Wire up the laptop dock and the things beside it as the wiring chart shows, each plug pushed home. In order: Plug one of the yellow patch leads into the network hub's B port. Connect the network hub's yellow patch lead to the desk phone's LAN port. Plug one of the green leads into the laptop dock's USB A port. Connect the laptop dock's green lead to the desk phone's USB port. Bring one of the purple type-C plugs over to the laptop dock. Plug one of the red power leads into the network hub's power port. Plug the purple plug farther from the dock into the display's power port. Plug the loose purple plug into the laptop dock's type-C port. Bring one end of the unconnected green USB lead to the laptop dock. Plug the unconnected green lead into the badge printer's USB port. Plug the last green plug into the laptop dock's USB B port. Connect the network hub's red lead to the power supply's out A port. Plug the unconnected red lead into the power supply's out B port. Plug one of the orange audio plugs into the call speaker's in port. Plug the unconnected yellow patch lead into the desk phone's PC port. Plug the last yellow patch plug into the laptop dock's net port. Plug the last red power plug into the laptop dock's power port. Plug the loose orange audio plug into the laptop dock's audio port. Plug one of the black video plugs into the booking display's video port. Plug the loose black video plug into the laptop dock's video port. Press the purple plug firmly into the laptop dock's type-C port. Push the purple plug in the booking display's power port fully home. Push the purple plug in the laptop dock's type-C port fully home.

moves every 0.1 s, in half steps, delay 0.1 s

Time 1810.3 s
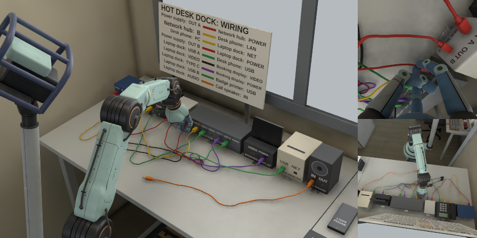C535 R486783630518596521563473573014t500528602i508501646m491502646e442697540

R508498509i495508500m505509501
R510500513i495512501m505514502
R511500515i494516502m506519502
R514500515
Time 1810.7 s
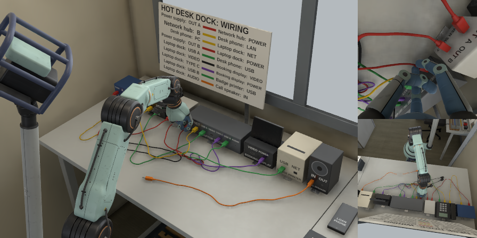C535 R486782631517596520563473573014t500529602i508500646m491500646e442698542

R513500514i499505500m500507500
Ri498508499m500510499
R512502512i498511499m501514499
Ri497517501m502521501
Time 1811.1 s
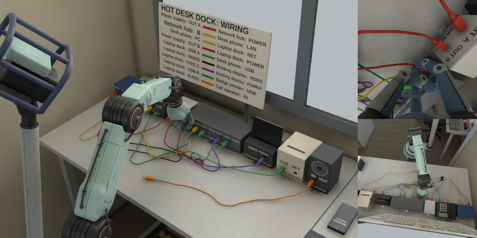C535 R487782632517596520563473573014t500529602i508499645m491499644e443699543

Ri497522502m501523503
R508498507i498523504m500524505
R503500501
R496500493
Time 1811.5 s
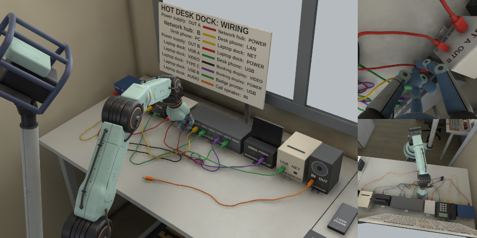C535 R486782631517596520563474573015t500528602i508502645m490503645e443699542

R495500491
R496500493
R500500496i499491498m501492499
Ri498481496m502482497
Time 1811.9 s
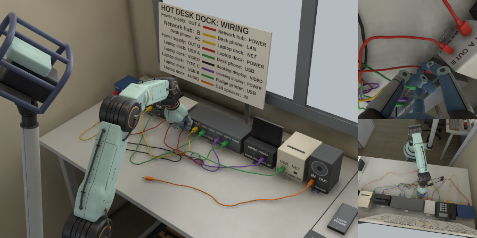C535 R484783628518596521563473573025t500529602i508514648m491514648e441696540

Ri496475493m502477495
Ri497492497m501495498
Ri498504500m501505500
Ri507513501m494512501
